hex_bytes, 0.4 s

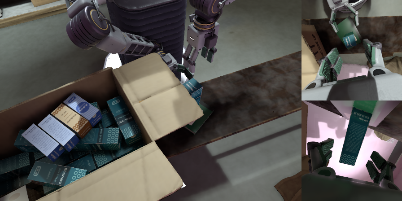R 88 772 616, 55 13 -82, 83 0 56, 100. L 132 585 564, 0 100 -1, 83 0 56, 70. Camera 1356, -5 82 57, 100 6 0

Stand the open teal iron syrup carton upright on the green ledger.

done
